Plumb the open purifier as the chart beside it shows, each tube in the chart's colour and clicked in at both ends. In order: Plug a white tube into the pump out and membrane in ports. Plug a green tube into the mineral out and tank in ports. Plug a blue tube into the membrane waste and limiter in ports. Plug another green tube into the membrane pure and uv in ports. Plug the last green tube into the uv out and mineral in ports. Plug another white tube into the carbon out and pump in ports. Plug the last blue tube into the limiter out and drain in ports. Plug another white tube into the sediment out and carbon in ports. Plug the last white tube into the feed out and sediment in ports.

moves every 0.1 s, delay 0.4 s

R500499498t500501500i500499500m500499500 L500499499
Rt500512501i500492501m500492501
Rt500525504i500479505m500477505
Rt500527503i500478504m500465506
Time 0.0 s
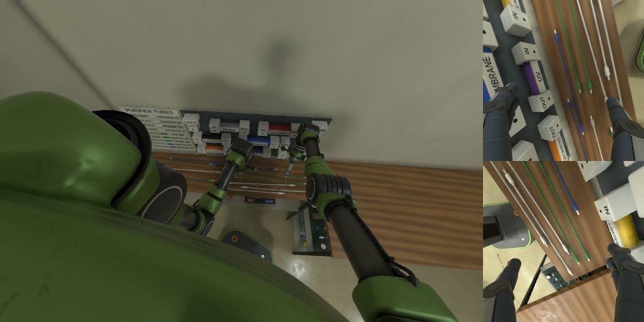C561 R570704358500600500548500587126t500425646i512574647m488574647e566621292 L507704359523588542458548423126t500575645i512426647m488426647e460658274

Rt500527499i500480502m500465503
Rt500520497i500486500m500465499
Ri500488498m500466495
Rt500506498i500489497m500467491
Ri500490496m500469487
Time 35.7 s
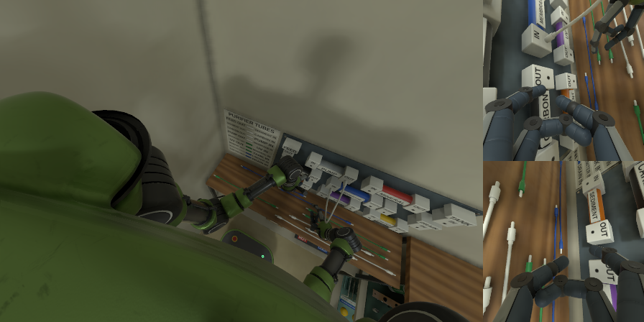C561 R592734298492558581524422558000t500499641i512541647m488479598e544657207 L568696328563572529452565441000t500497639i512466646m488521598e469657278

R471508504492515499500 L436532515501484506500
R472507506492515499500 L435532515501484507500
R473507507491515499500 L435532515501484507500
R473508508491516499500 L435532514501483507500
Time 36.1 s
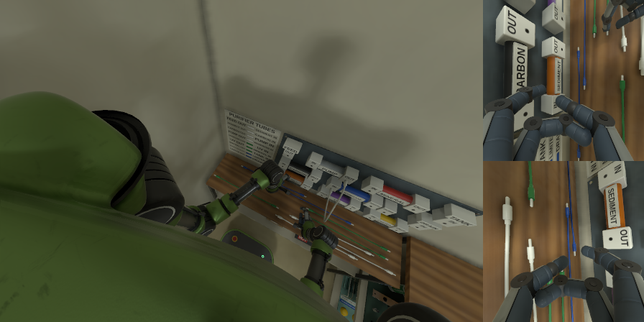C560 R582738298507565576531426560000t500499641i512535647m488479598e543655197 L550706333554576537458563434000t500497639i512466646m488521598e458658272

R474508508491516499500 L436532513501483507500
R473509508492516499500 L436532513501483507500
R473509508492516499500 L436531513501483507500
R472509508492516499500 L436532513501483507500
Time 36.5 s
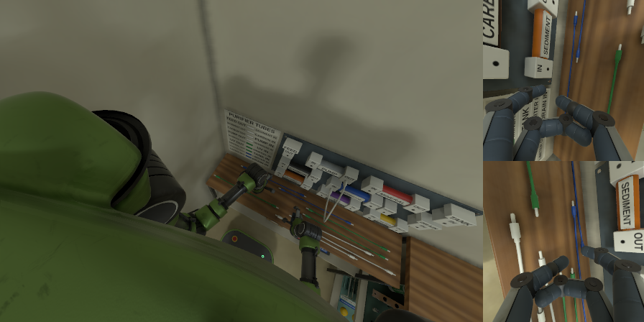C560 R574740299520571568540431561000t500499641i512534647m488479598e550655196 L531716338542579546465560428000t500497639i512466646m488521598e451657264

R471509508492516499500 L436531512501483507500
R470509508492517498500 L436531512501483507500
R470509508492517498500 L436531512502483507500
R469509508492517497500 L436531512502483507500
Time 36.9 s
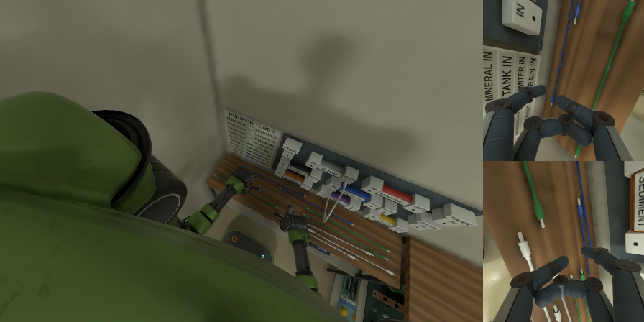C560 R566743302531576557549436559000t500499641i512534647m488479598e555657202 L510726343527581553474559423000t500497639i512466646m488521598e449657258

R469508508492517497500 L436531511501482508500
R469508508492517497500 L436530511501482508500
R470507508493517497500 L439529513501483507500
R475506511494516497500 L448526515502485506500
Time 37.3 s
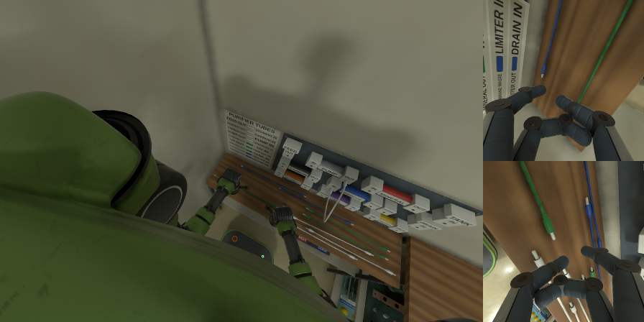C560 R557747304542580543558440555000t500499641i512534647m488479598e556658213 L490736347511581557485558420000t500497639i512466646m488521598e451656255

R482506514495513497500 L459522518501487506500
R491506517496509498500 L474518519501490504500
R498507517497506499500 L487514520
R502508515 L496512515500496502500
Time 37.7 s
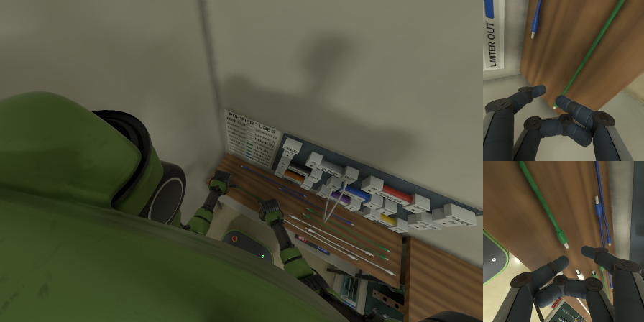C561 R548749307552581528565441548000t500499641i512534647m488479598e553658226 L470746351494581558495558419000t500497639i512466646m488521598e455657256

R504508511 L501510510
R503506506 L502506505
hold
hold
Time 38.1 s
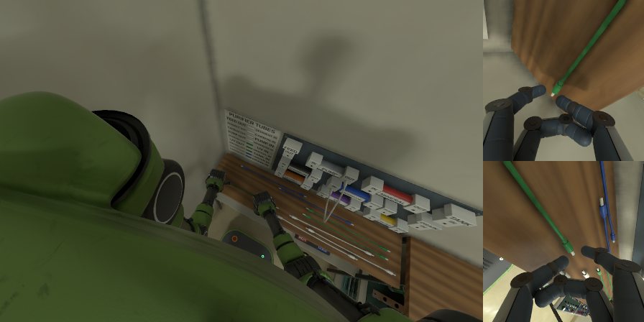C561 R545751311557580519568442544000t500499641i512534647m488479598e549656237 L462752357485580558501559419000t500497639i512466646m488521598e458658263

R500500499
hold
hold
hold
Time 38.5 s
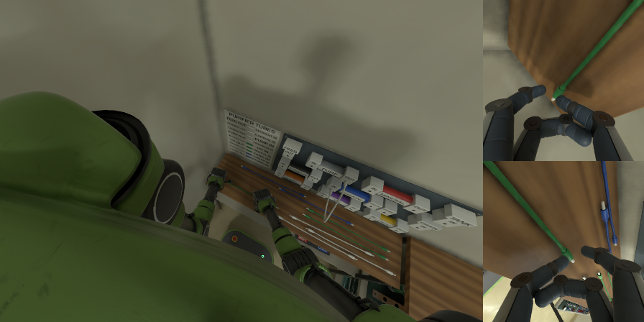C561 R546753314557580518569442543000t500499641i512534647m488479598e549655240 L462754359484580558502559419000t500497639i512466646m488521598e458658266

hold
R501500499 L501499499
R502500499 L502499499
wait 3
Rt500502499
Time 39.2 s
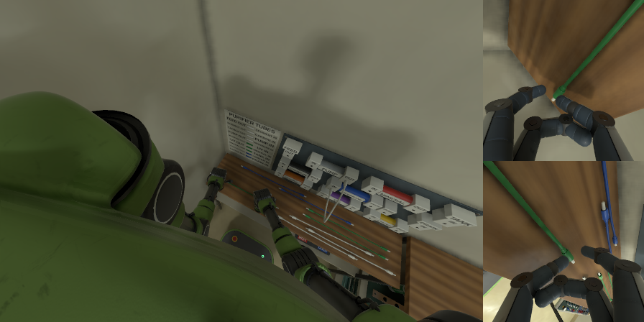C561 R546754314556581518569442543000t500499641i512534647m488479598e549655240 L462754359484580558502559419000t500497639i512466646m488521598e458658266

Rt500505498
hold
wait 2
Rt500502499
hold
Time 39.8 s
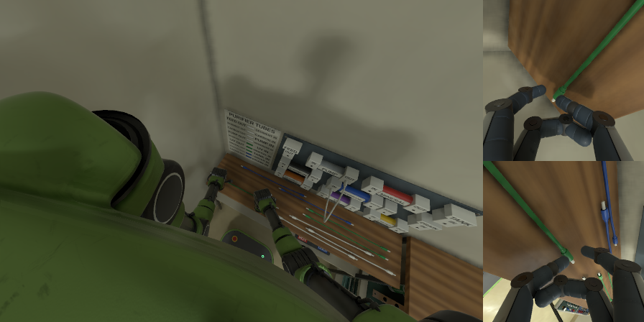C561 R546754314557581518569442543000t500501640i512534647m488479598e549655240 L462754359484580558502559419000t500497639i512466646m488521598e458658266

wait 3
R500504499500501500500 L500504499
R500509498500502500500 L500509499501501499500
R500513498 L500513499
R500514498 L500513499
R500513499501501500500 L500512499500500500500
R500510499 L500509499
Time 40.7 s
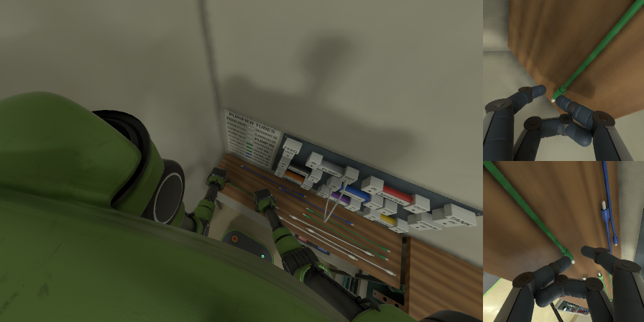C561 R546755314557580517569442543000t500503640i512534647m488479598e548655241 L462755359484580558501559419000t500497639i512466646m488521598e458658267

R500506499 L500506499
R500503499500500500500
Rt500501499
Lt500499500
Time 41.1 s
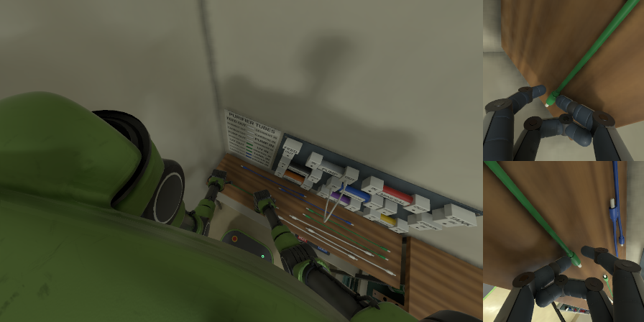C561 R546759313557580517570442542000t500503640i512534647m488479598e548654244 L462759359485580558501559419000t500497639i512466646m488521598e458658269

Lt500500501
Rt500499501
Rt500501500i500492500 Lt500501502
Ri500480500 Lt500502502
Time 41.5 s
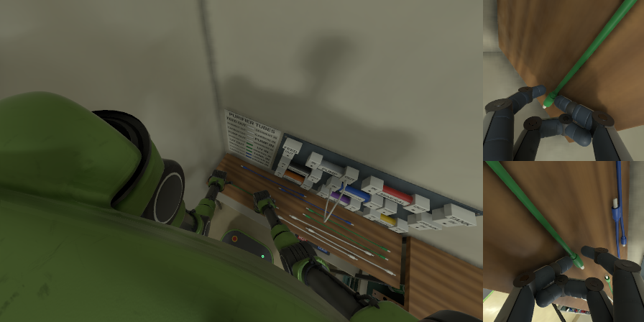C561 R546760314557580517570442542000t500505638i512534647m488479598e547654245 L462760359484580558501559419000t500495638i512466646m488521598e458658270

Rt500503498i500475496 Lt500503502
Rt500505497i500475494 Lt500504502
Rt500506496i500473490
Rt500508496i500471487 Lt500504502
Rt500510495i500472486
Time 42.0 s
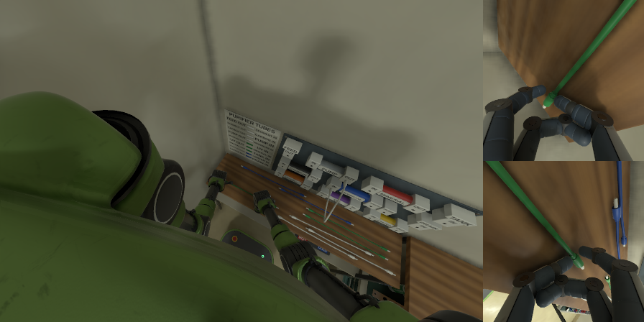C561 R546760314557580517570442542000t500505638i512521647m488479598e547654245 L462760359484580558501559419000t500495639i512466646m488520598e458658270

Rt500511494
Rt500513493
Rt500514492
Rt500515490
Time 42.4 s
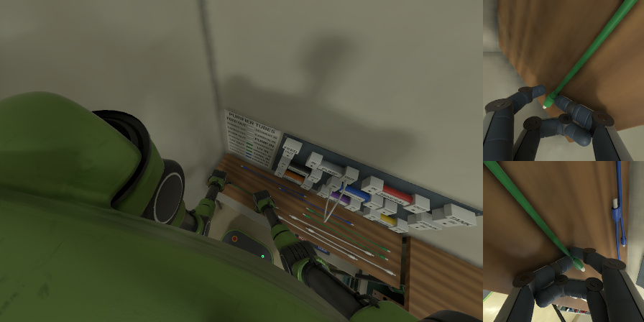C561 R546760314557580517570442542000t500505638i512518647m488479598e547654245 L462759359484580558501559419000t500496639i512466646m488520598e458658270

Lt500504503
hold
Lt500503503
hold
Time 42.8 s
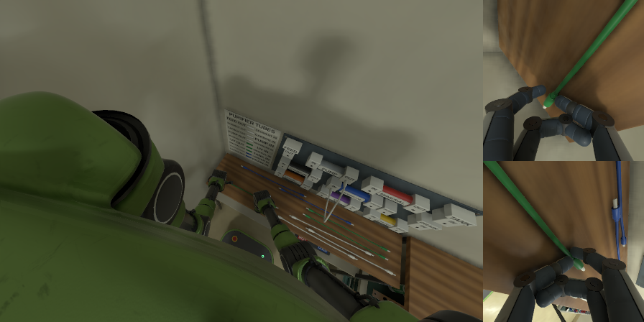C561 R546760314557580517570442542000t500506638i512518647m488480598e547654245 L462759359484580558501559419000t500496639i512466646m488520598e458658270

Lt500502501i500510500
Li500520500
Lt500497497i500524497
Lt500495496i500524495
Lt500492495i500526491
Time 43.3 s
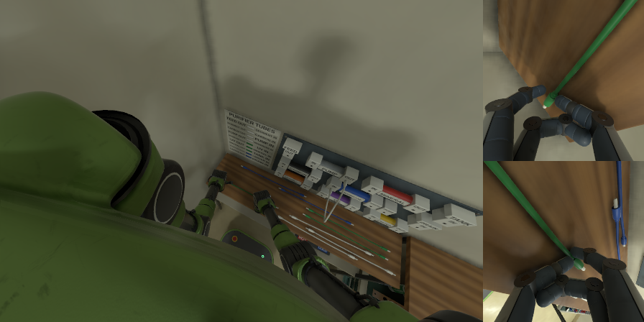C561 R546760314557580517570442542000t500506638i512519647m488480598e547654245 L462759359485580558501559419000t500496639i512467646m488520598e458658269

Lt500490494i500528487
Lt500489493i500528486
Lt500487492
Lt500485491
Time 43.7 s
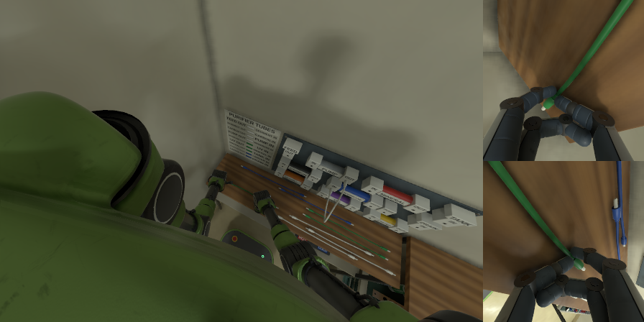C561 R546760314557580517570442542000t500506638i512519647m488480598e547654245 L462760359485580558501559419000t500496638i512482647m488521598e458658269

Lt500483490
Lt500481488
hold
hold
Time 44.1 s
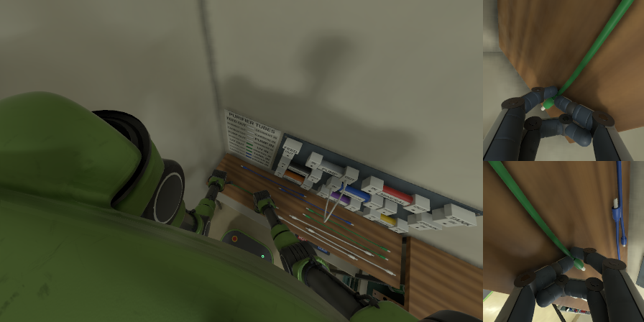C561 R546760314557580517570442542000t500506638i512519647m488480598e547654245 L462760359485580558501559419000t500495638i512482647m488521598e458658269

hold
R500493498 L500493499
R499485498 L501485498
R499475498 L501474497
R500468496501499500500 L503465495500501500500
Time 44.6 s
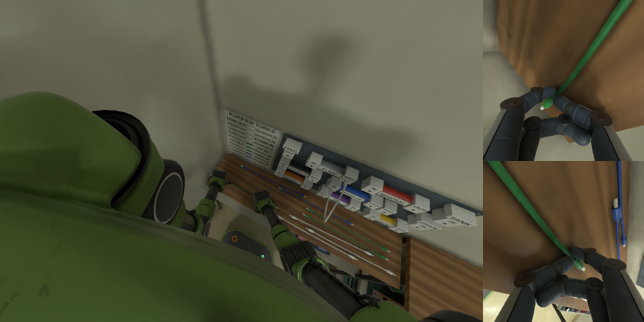C561 R546760314557580517570442542000t500506638i512519647m488480598e547654245 L462760359485580558501559419000t500494638i512481647m488520598e458658269

R503465493503497502500 L507459492500503499500
R508466488504494504500 L512456488501505499500
R514471482506491507500 L519456482501508498500
R519477477508488509500 L525457477501510497500
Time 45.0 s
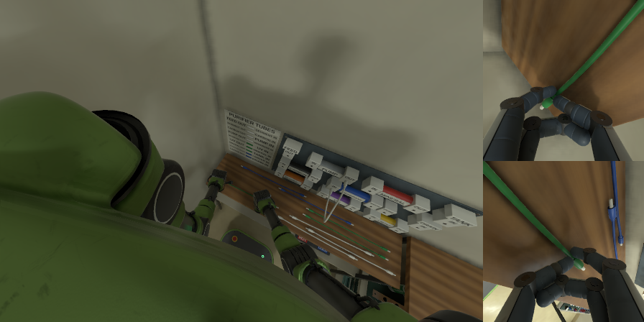C561 R546754313557580517570442542000t500506638i512519647m488480598e549655239 L463754358485580558501559419000t500494638i512481647m488520598e458658265

R523482473511485511500 L530459473501512496500
R524485471512484511500 L532460470501514495500
R523486469513483512500 L531461467501515494500
R521485469514483512500 L530461465501516492500
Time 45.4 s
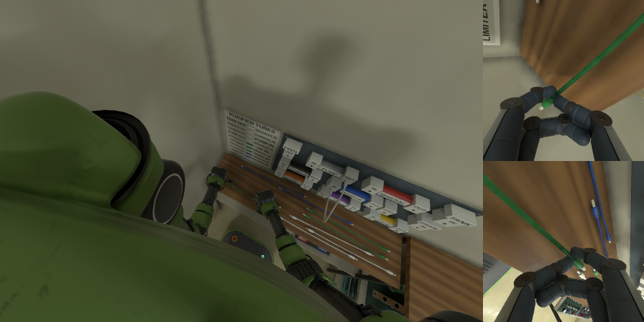C561 R548745310551582524570444544000t500506638i512519647m488480598e554658224 L467742355489580559498559419000t500494638i512481647m488520598e455657256

R518484470514483512500 L528461464501517491500
R515483470515483511500 L527460463501517490500
R511483471515483511500 L526460462500518489500
R508482472515483511500 L525461461500518488500
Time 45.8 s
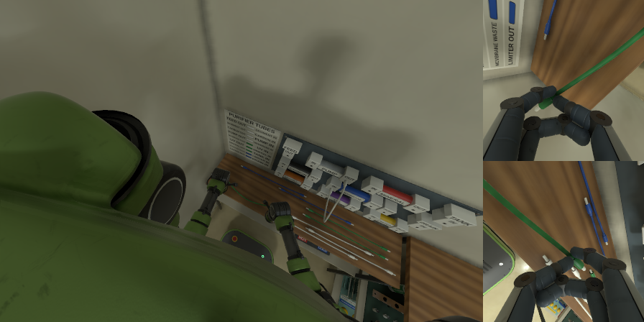C560 R556740301532584544569447550000t500506638i512519647m488480598e556657204 L477728345504580560488560421000t500493638i512481647m488519598e449654246

R505482474516484510500 L524462462500518487500
R502482476515485510500 L523464463500517487500
R500484479514487509500 L521468467500516488500
R499486484512489507500 L518473472499514490500
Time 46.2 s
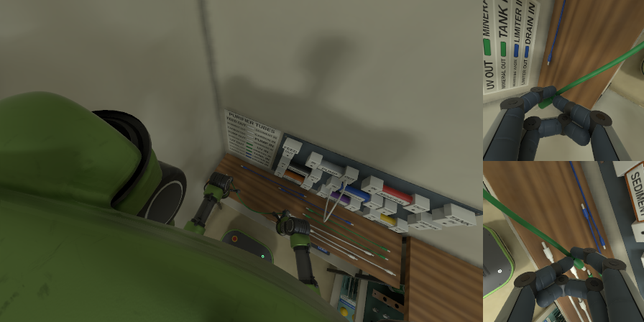C560 R560736294515579559567448554000t500506638i512519647m488480598e549653189 L485717335521578559481562424000t500493638i512481647m488519598e443650236

R499490489508492505500 L512482482
hold
R499498498502498501500 L503496497500502498500
L501499499
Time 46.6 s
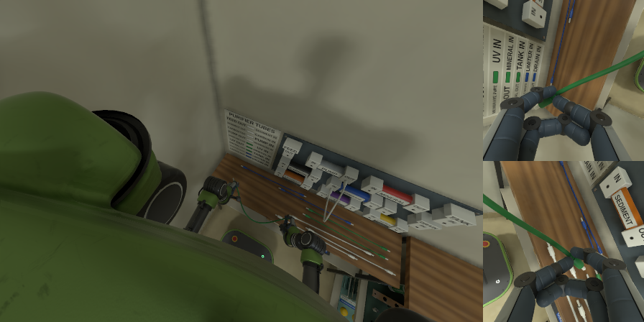C560 R560730287496570571564447556000t500506638i512519647m488480598e538650185 L493706324541574553476565428000t500493638i512481647m488519598e439645228

hold
R500500500
hold
hold
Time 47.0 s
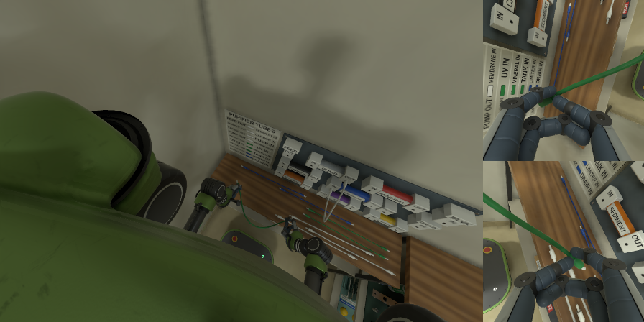C560 R560728285490565575563446556000t500506638i512519647m488480598e534649185 L496703320548573550474565429000t500493638i512481647m488519598e439644227

L500501500
R500500501 L500501501
hold
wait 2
B500499500
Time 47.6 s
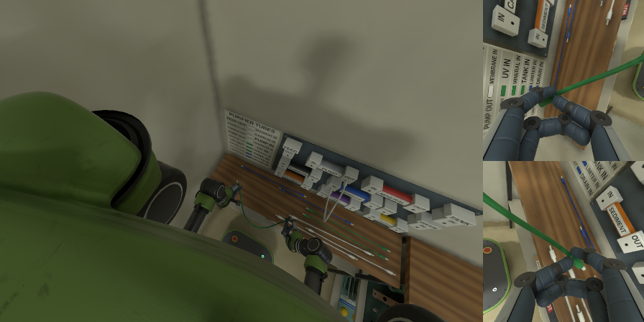C560 R560728285490565575562445556000t500506638i512519647m488480598e535649185 L495703320548572550475566429000t500493638i512481647m488519598e439644227

B499495500
B498488500
L501500499 B498480500
R503500498 B497472500
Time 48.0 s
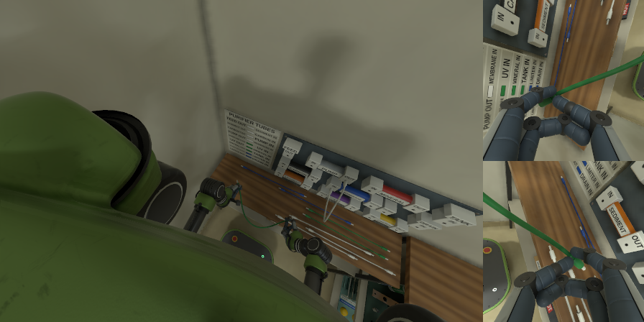C560 R560728285490565575562445556000t500506638i512519647m488480598e535649185 L496703320548572550475566429000t500493638i512481647m488519598e439644227

B495464500
B494456501
B494450501
B493444500
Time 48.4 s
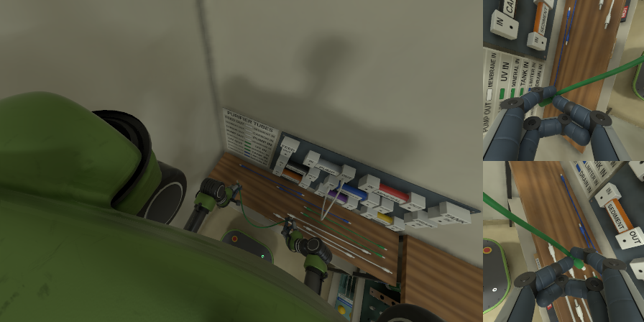C561 R561728284490566575562445556000t500506638i512519647m488480598e536649184 L496703320548572549475566429000t500493638i512481647m488519598e440644226

B492440500
B492436501
B492433501
B491430500
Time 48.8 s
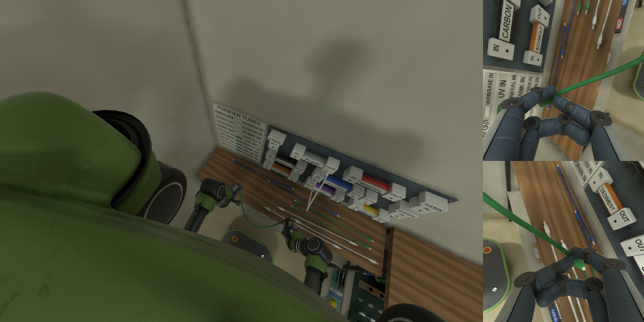C560 R560728285490565575562445556000t500506638i512519647m488480598e535649185 L496703320548572550475566429000t500493638i512481647m488519598e439644226

B491429500
B491430501
B491431501
B491433500
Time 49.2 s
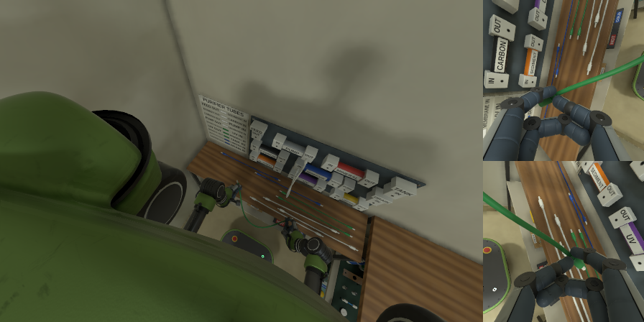C560 R560728285490565575562445556000t500506638i512519647m488480598e535649185 L496703320548572550475566429000t500493638i512481647m488519598e439644226

B492436500
B493440501
B493445501
B494451500
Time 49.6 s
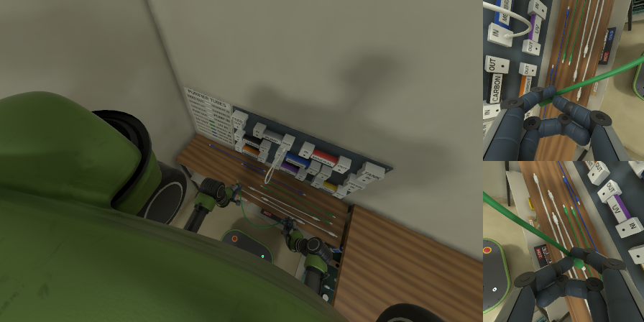C560 R560728285490565575563445556000t500506638i512519647m488480598e534649185 L495703321548572550475566429000t500493638i512481647m488519598e438644227

B494458500
B495465500
B496473500
B498481500
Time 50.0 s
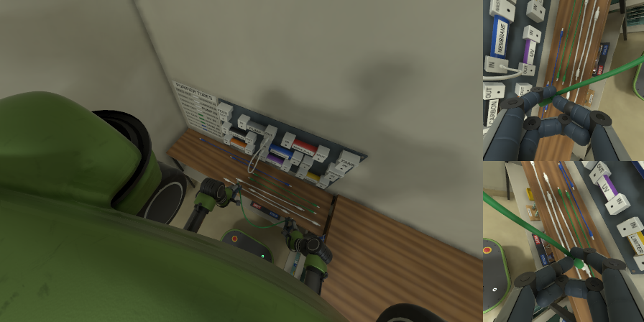C560 R559728285490565575563445556000t500506638i512519647m488480598e534649186 L495703321548572550474566429000t500493638i512481647m488519598e438644227

B499489501
hold
hold
hold
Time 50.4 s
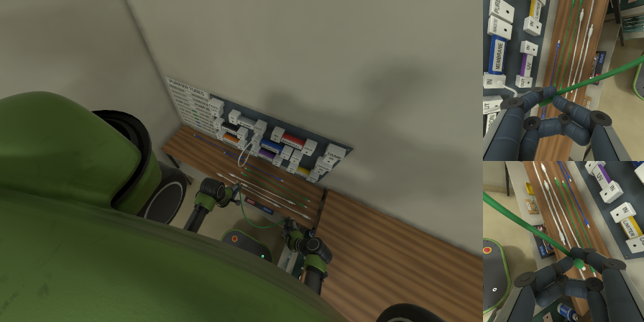C560 R559728286490565575563445556000t500506638i512519647m488480598e534649186 L495703321548572550475566429000t500493638i512481647m488519598e438644228

hold
hold
hold
hold
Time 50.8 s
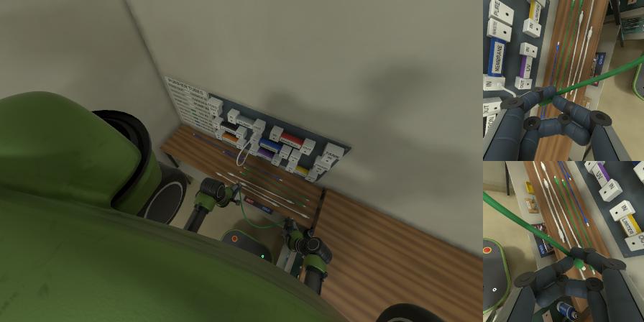C560 R560728285490565575562445556000t500506638i512519647m488480598e535649185 L495703320548572550475566429000t500493638i512481647m488519598e439644226

hold
hold
hold
hold
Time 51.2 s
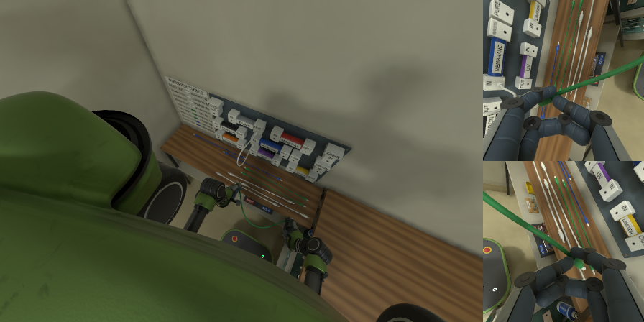C560 R560728285490565575563445556000t500506638i512519647m488480598e534649185 L495703320548572550475566429000t500493638i512481647m488519598e439644227

hold
hold
hold
hold
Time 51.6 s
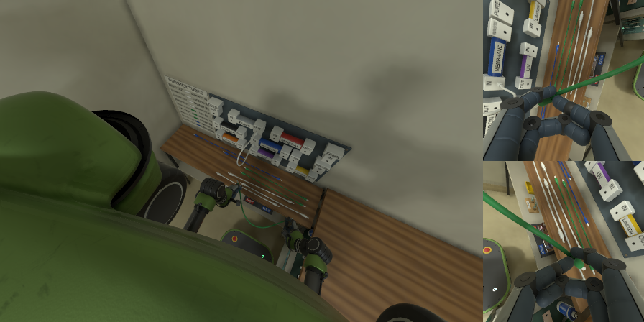C560 R560728285490565575562445556000t500506638i512519647m488480598e535649185 L495703320548572550475566429000t500493638i512481647m488519598e439644227

hold
hold
hold
hold
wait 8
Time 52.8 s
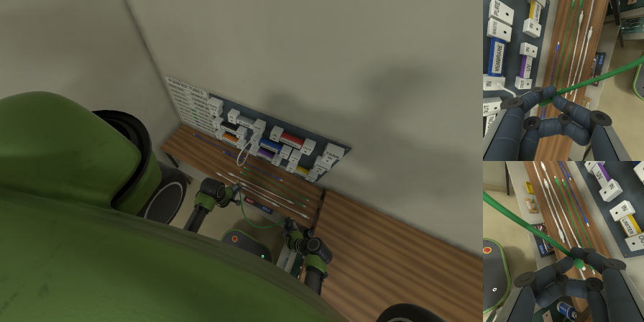C560 R560728285490565575562445556000t500506638i512519647m488480598e535649185 L495703320548572550475566429000t500493638i512481647m488519598e439644227

hold
hold
hold
hold
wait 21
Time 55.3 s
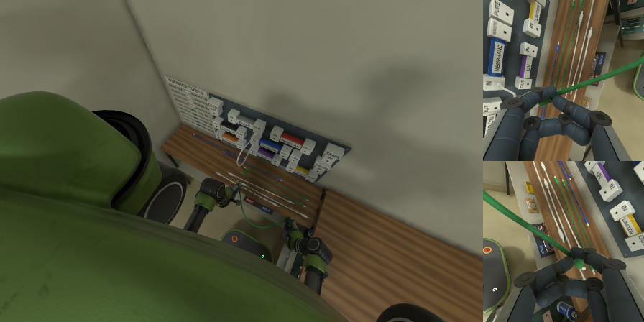C560 R560728285490565575562445556000t500506638i512519647m488480598e535649185 L495703320548572550475566429000t500493638i512481647m488519598e439644227

hold
hold
hold
hold
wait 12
